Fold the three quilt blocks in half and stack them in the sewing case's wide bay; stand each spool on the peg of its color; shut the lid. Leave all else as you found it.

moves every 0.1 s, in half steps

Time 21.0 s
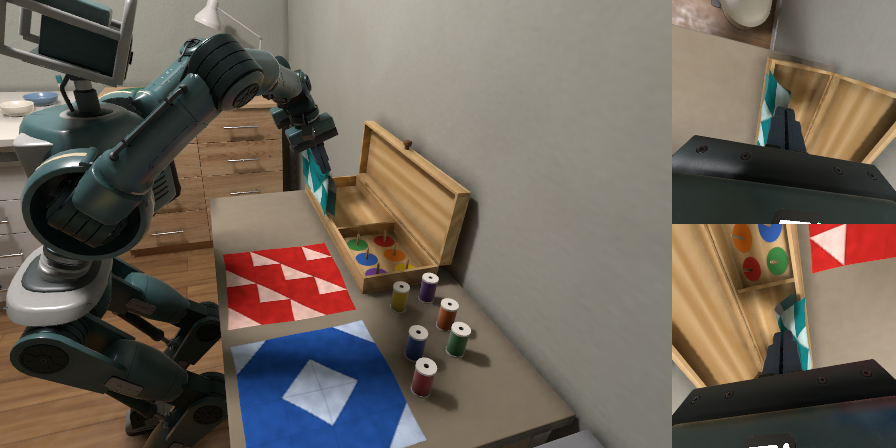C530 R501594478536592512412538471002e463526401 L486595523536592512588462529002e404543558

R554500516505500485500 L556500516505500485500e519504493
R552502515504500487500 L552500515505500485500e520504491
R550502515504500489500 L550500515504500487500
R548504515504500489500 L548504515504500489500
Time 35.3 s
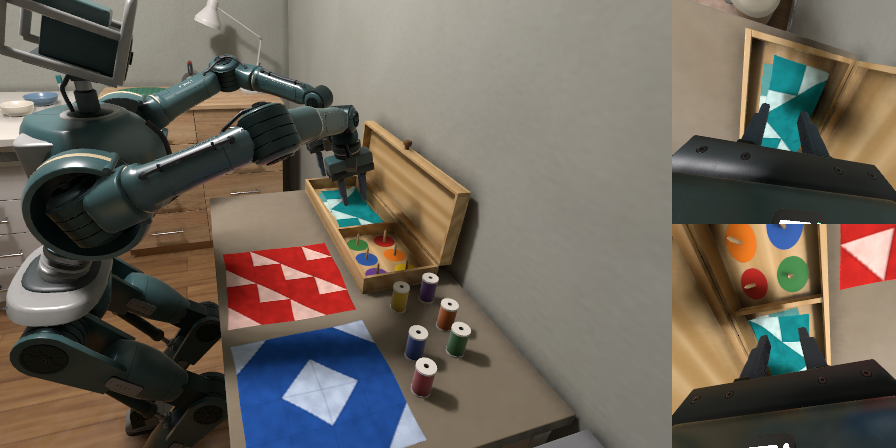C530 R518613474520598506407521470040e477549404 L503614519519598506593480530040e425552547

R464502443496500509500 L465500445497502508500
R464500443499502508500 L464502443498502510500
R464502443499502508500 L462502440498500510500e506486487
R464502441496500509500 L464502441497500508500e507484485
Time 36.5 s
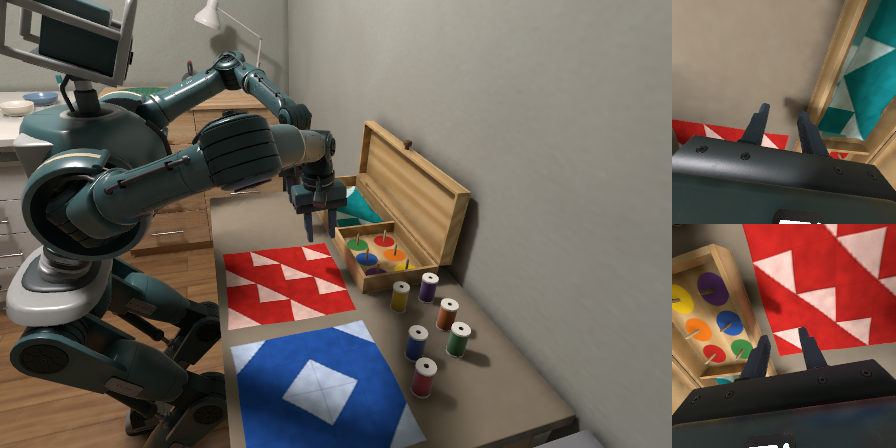C530 R498619436507600502405507471040e474544367 L484620481507600502596493529040e432548536

R476524433499502504500 L477526433499500504500e525500462
R477526433499502504500 L477528433497500504500
R477528435499500506500 L479526435497500504500
R477528437e485540436 L479526437
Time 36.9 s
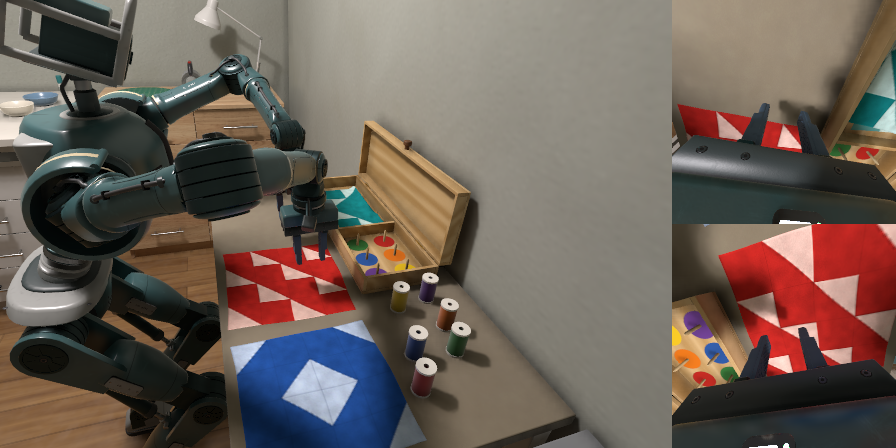C530 R494624423504600502404504471040e471547354 L480625469504600501596496529040e438549528

R479528437497500504500e483542436 L481528438499502504500
R478526439e480542442 L480528440
R480524444497500504500e478542443 L482524444500500502500
R483524446 L483524448498500502500
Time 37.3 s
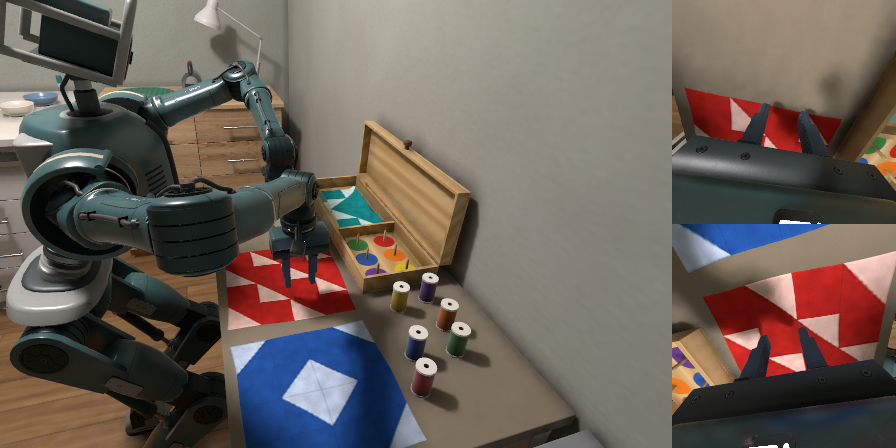C530 R489630409501600501404502471040e467557340 L475631454502600501596498528040e443551518

R484522450500502502500 L486522453497500504500
R485520457500502502500e474528463 L487520457
R486516463e477534467 L488516463
R489512470498500502500 L491512472
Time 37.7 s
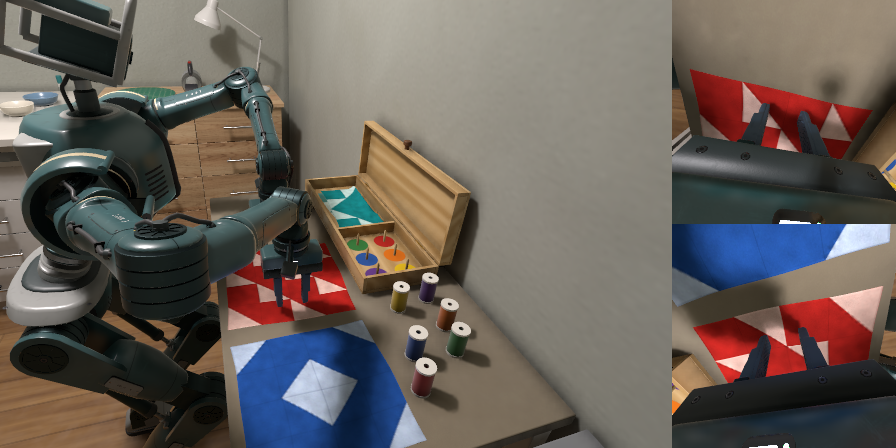C530 R486634400500600501404501472040e461563331 L472635446500600500596499528040e446554511

R495506483 L495506485500500502500
hold
R500502500 L500500500
hold
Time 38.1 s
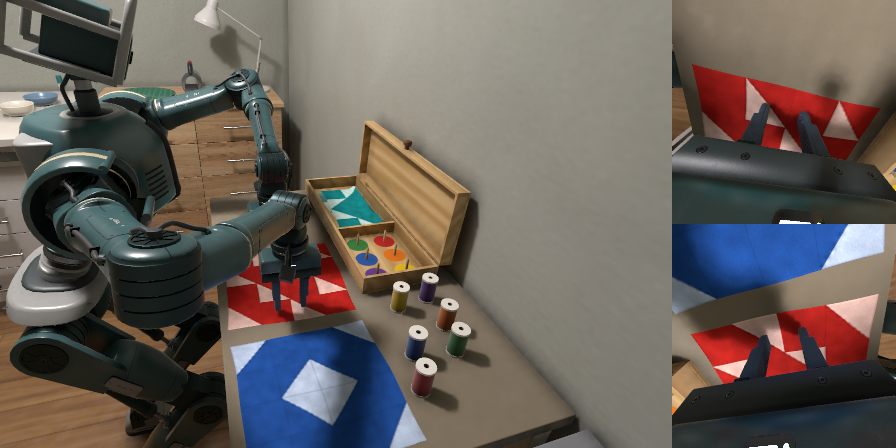C530 R486635399500600500404500472040e459565330 L472635444500600500596500528040e446555510

hold
R502502502 L504502501
R504504503 L506506501
R506506501 L506506503
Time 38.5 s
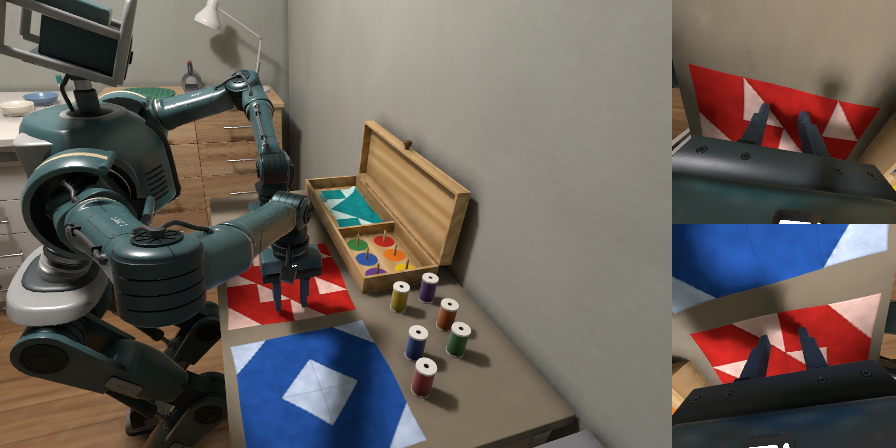C530 R486636399500600500404500472040e460565330 L473636444500600500596500528040e447555510

R506508501 L506506503
R502510500 L504508501
R500510500 L502510500
R500508500 L500508500
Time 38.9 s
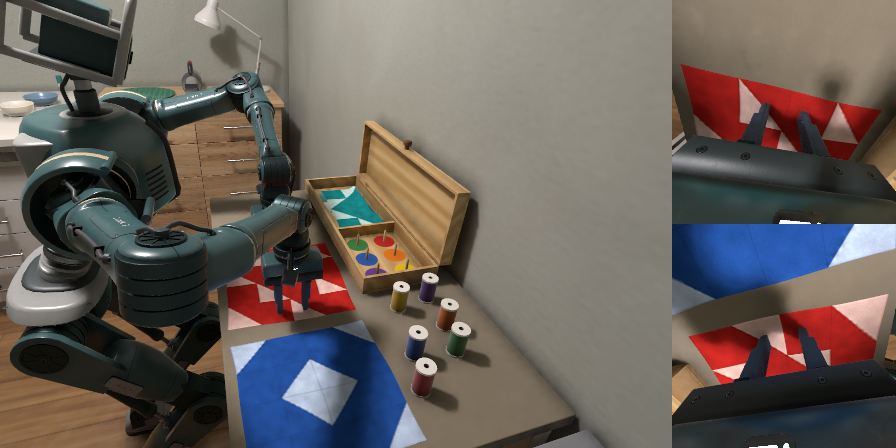C530 R487637399500600500404500472040e460565331 L473638445500600500596500528040e447557509

R500508500 L500506500
hold
hold
R500508500500500500494 L500504500500500500494
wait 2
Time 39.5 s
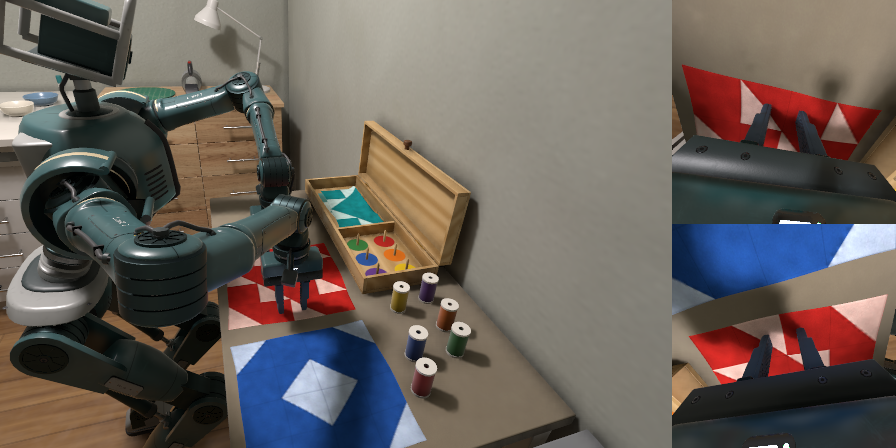C530 R487637399500600500404500472036e460565331 L473638445500600500596500528036e447557509

hold
R500508500500500500494 L500504500500500500494
hold
hold
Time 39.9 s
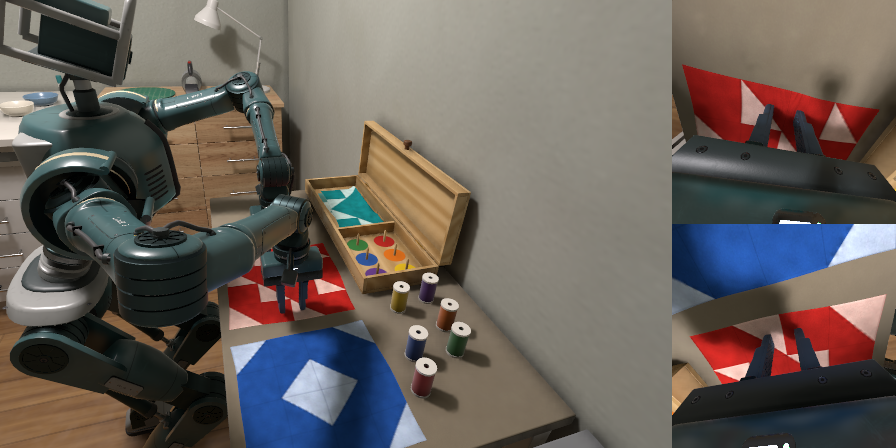C530 R486637399500600500404500472030e461565331 L473638445500600500596500528029e447557510

R502508500500500500494 L502504500500502500495
hold
hold
R500508500500500500494 L502504500500500500495
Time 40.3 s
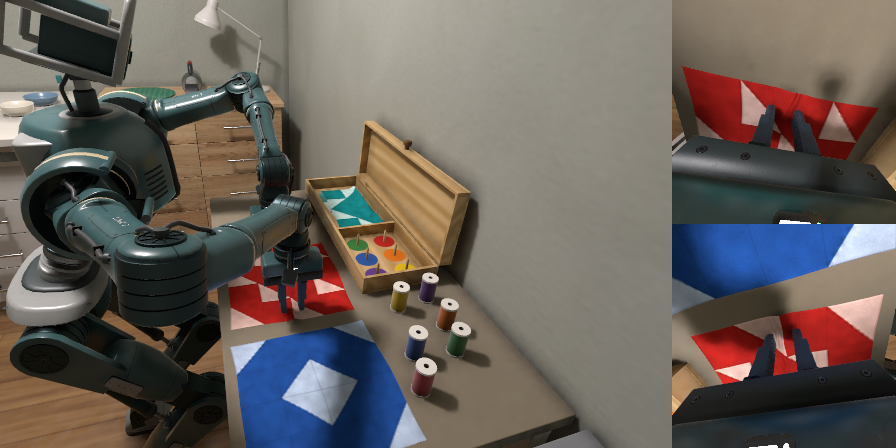C530 R487637399500600500404500472025e461565331 L473638445500600500596500528025e447557510

hold
R500508498500500500494 L502504500500500500494
hold
R502508498500500500493 L500504500500500500493
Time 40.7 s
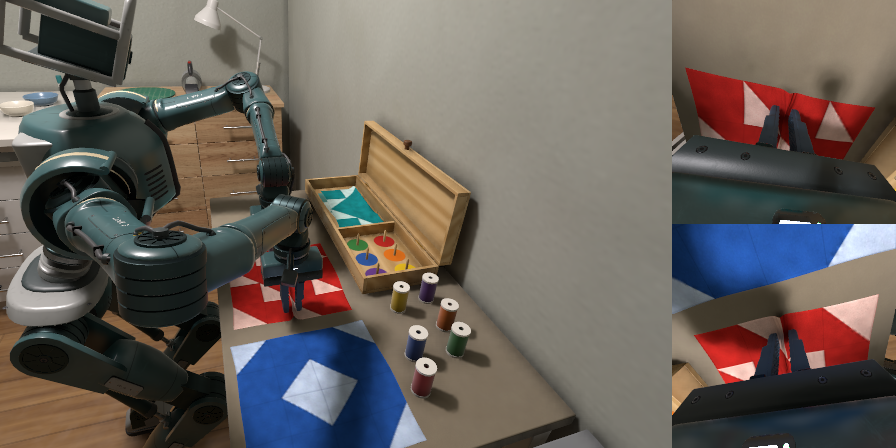C530 R486637399500600500404500472015e460565331 L473638445500600500596500528015e447557510

R502508498500500502493 L500504500500500500493
L502504500500500500495
R500508500500500500495
hold
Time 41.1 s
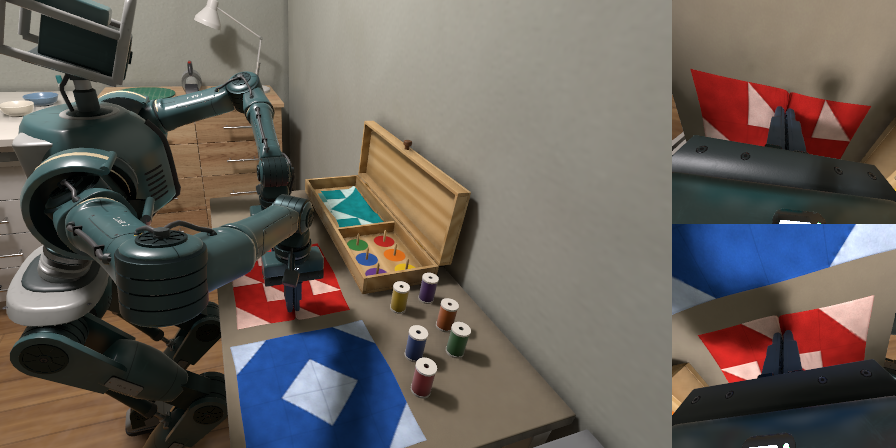C530 R487637399500600500404500472002e461565331 L473638445500600500596500528002e447557510

hold
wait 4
R498498498 L500494500
R498484498 L500482500e494482499
R500468500 L500468500
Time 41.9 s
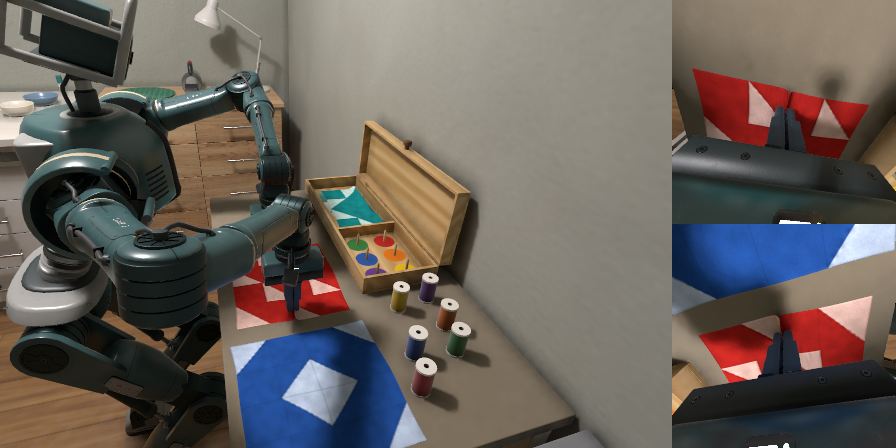C530 R487636399500600500404500472002e460565330 L473636445500600500596500528002e446555510

R500460500 L500460500
R500454500 L500454500
R502450500 L500452500
R502448500 L500450502
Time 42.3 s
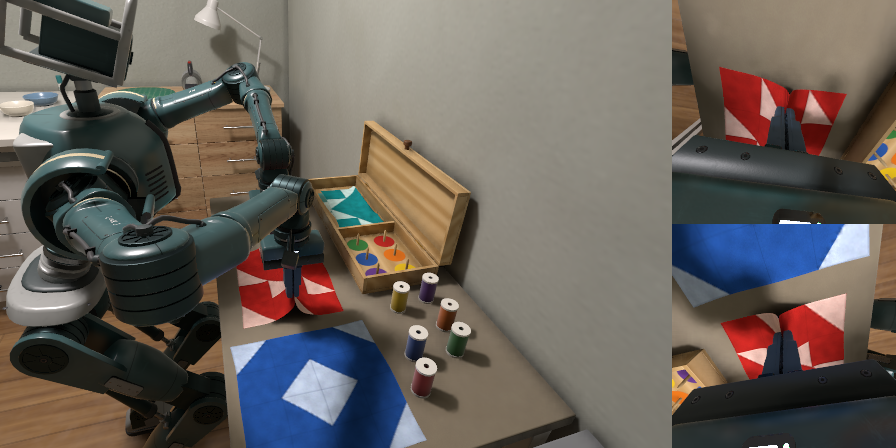C530 R487626399500600500404500472002e459563329 L473627445500600500596500528002e445551511

R500450500 L500450500
R500450500e496480501 L500452500e488474500
R502452500e495478503 L500454500
R502458500 L502458500
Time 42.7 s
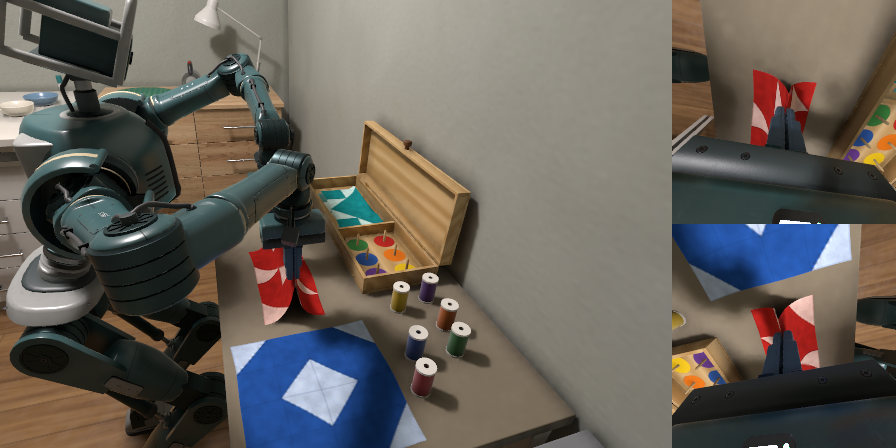C530 R487615399500600500404500471002e457559330 L473616445500600500596500528002e442546511

R502464502 L502464502
R501472514500500498500 L501472514502498498500
R503480529501500494500 L501480529503498494500
R504484543502498490500 L501484541501498492500
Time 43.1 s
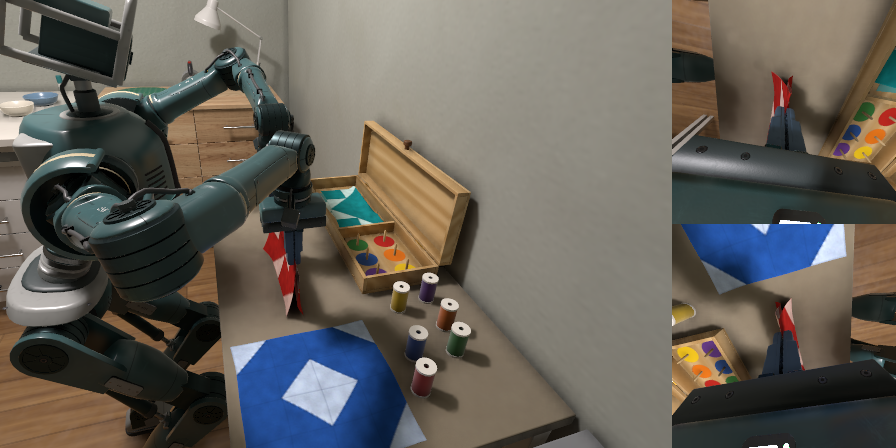C530 R487609402502600501404502471002e459556332 L474610448502600501596498528002e440543514

R507486552504498491500 L501486549502498490500
R506486558504498489500 L504486558504498489500e472480544
R507486562504498487500 L503486562506498489500e470480545
R506486566504498487500 L502486565506498487500e467484547
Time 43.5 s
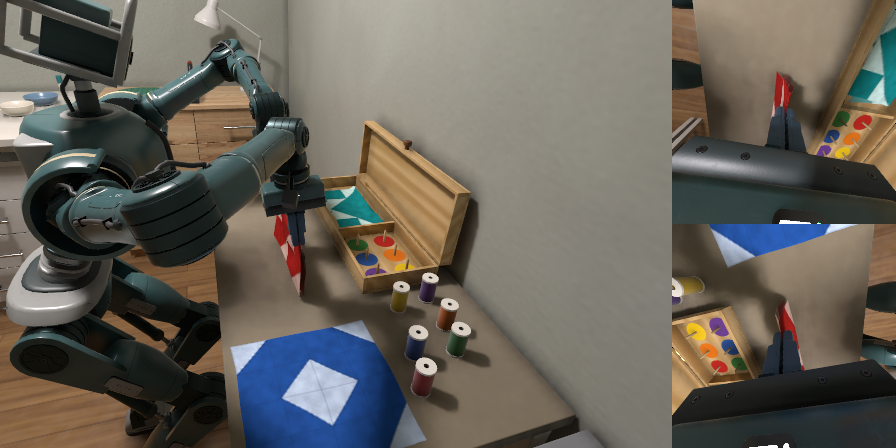C530 R488606412509600502405509470002e464551340 L474607458509600503595490530002e435539523

R506490566504498489500 L502490565504498487500e467488549
R507492564504498489500 L505490564504498489500e467492547
R507492562506498489500 L503492562504498491500e468496545
R505496562504498491500 L504496560503498492500e468500543
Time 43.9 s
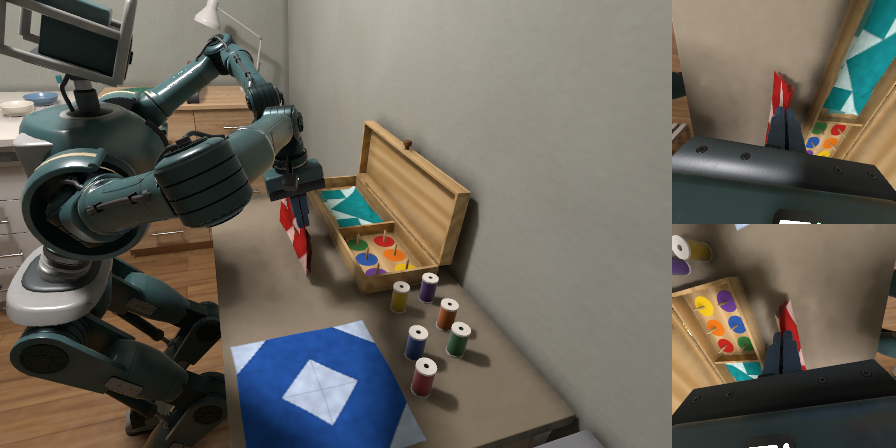C530 R490604428519598506407520469002e468546350 L475604473519598506593480531002e427538534

R506498560503500492500 L504500560503500492500e468502543
R505500562503500492500 L503502562503500492500e468506543
R503502563503500492500 L503500563503500492500e466508545
R502502565503500494500 L505500564503500494500e466510543
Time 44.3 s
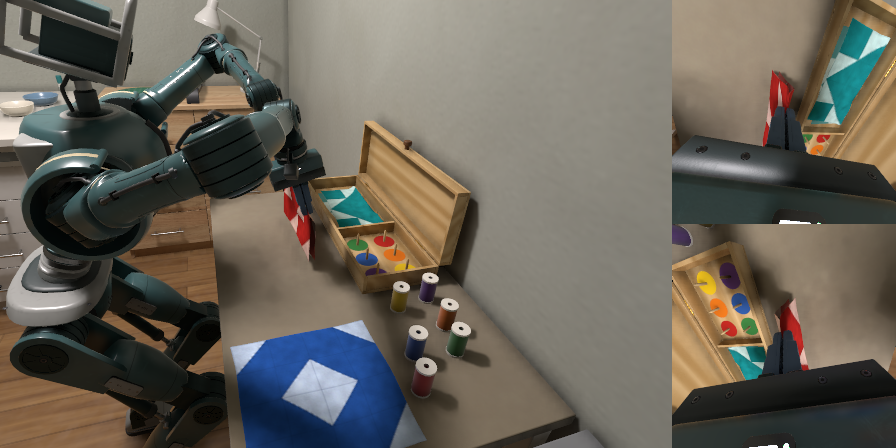C530 R491604441524597508408525470002e472543363 L475604486524597508592474530002e420539543

R502502565503500494500 L505502564501500494500e464512542
R503502563501500494500 L505502564501500494500e462514540
R503502562501500494500 L503502563503500494500e463514538
R504502560503500494500 L503502562503500494500e463514534
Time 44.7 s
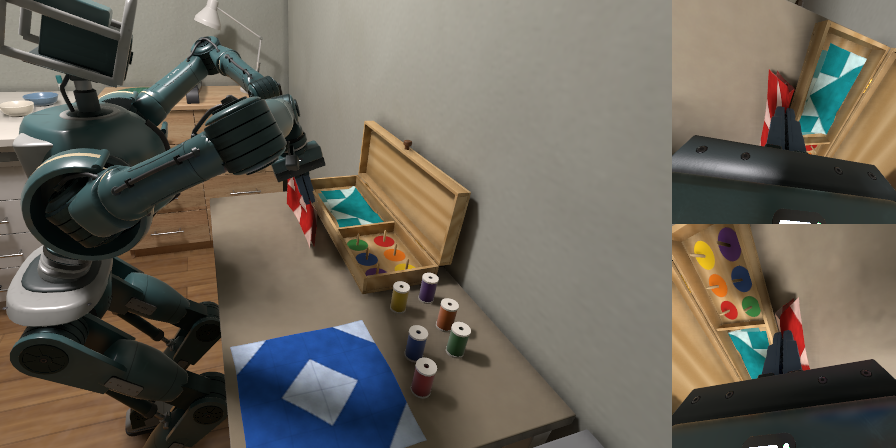C530 R491604455528596508409529470002e475541376 L476605500528596509591470530002e413542552

R504502558503500494500 L506502558503500494500
R504502556503498494500 L505502554503500494500
R507502552503498494500e497494548 L505502552
R508502544503500494500e497494542 L508504546501500494500
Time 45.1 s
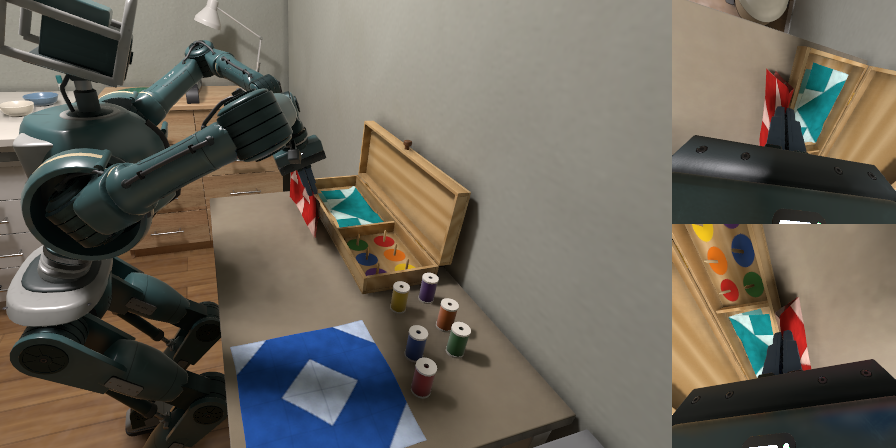C530 R492605467531594511410533470002e475540387 L477605512532594511590467529002e406545558

R507502538501500492500 L509504538501500494500
R510506526501500494500 L510504526503500494500
R510506514503500496500 L509504516
R507504505503500496500 L507504505501498496500
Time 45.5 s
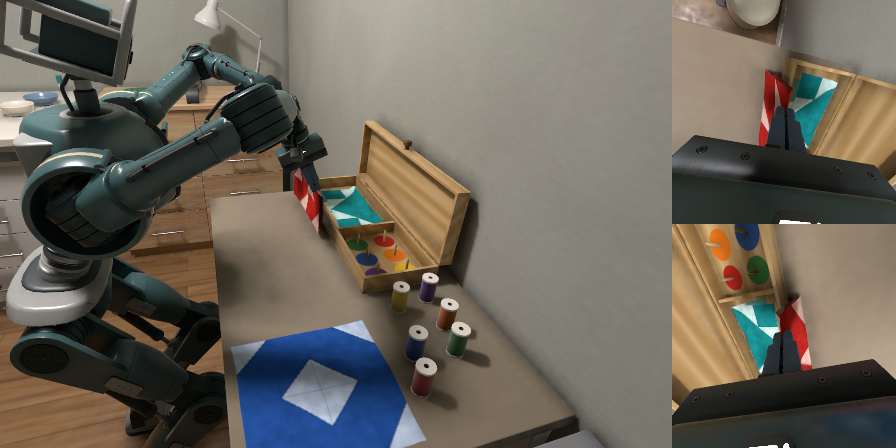C530 R494605473535593512412537471002e475540393 L479606518535593512588463529002e403547560

hold
L500500500500500500500
hold
hold
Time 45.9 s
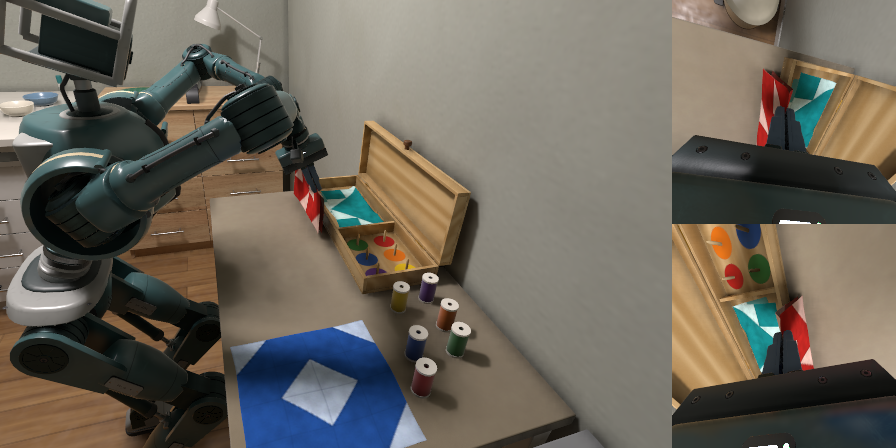C530 R495606473536593512412538471002e475540393 L480607519535593512588463529002e403548560

hold
hold
hold
hold
hold
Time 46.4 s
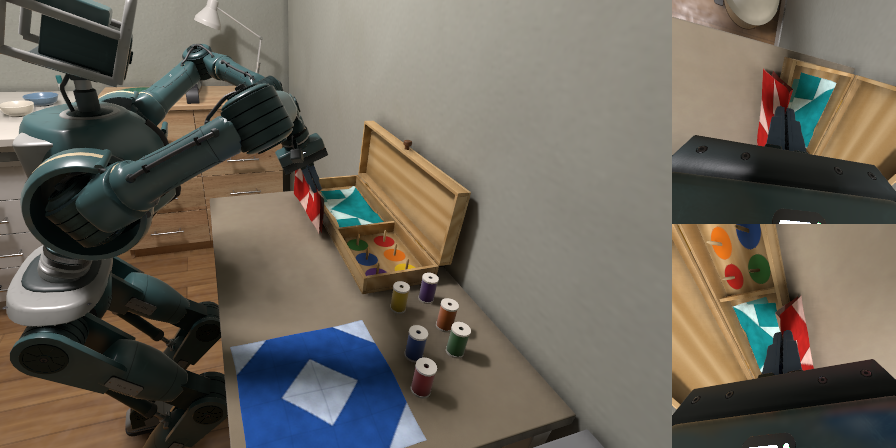C530 R495606473536593512412538471002e475540393 L480607519535593512588463529002e403548560

R509502504 L509502504
R521506508 L519504507
R529508509 L529508509
R534508512 L535508510
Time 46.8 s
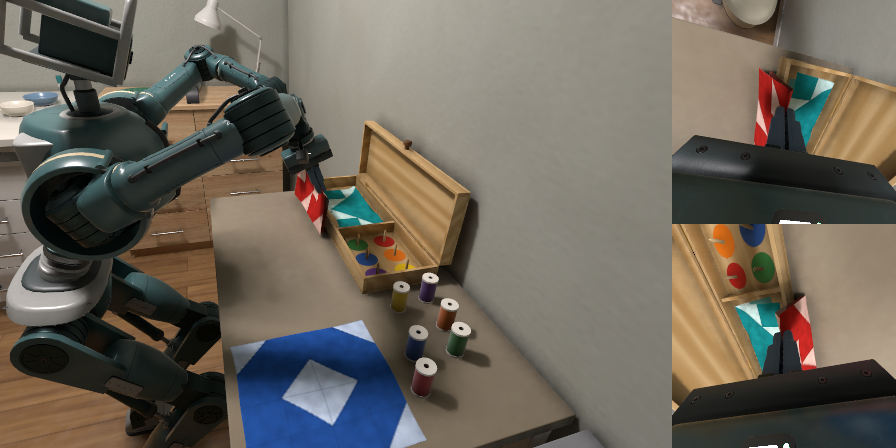C530 R498607475535593512412537471002e476542394 L483607520535593512588463529002e405548560

R538508513 L538508513
R538512513 L540510513
R538510513 L538510513e520502489
R536512513 L536510513e520502489
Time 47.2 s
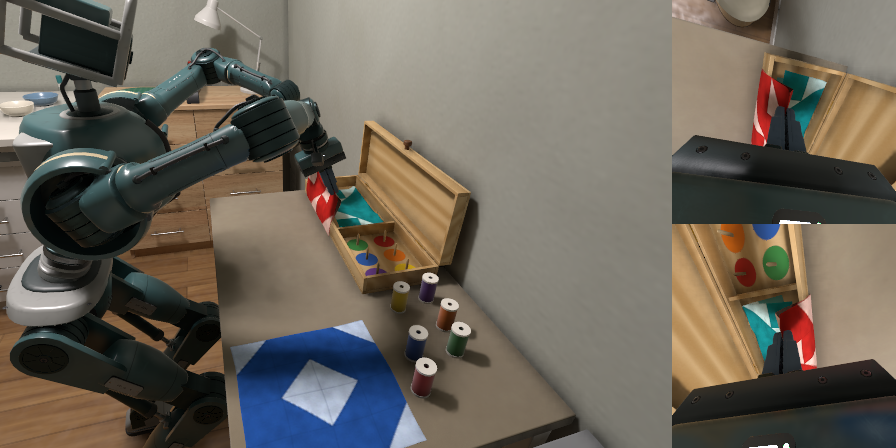C530 R506609478535593512412537471002e477546397 L491610523535593512588463529002e410550557

R534514512 L534512512e518506491
R530516512 L531518510e520508491
R529520509 L529520509
R527520509 L527520509
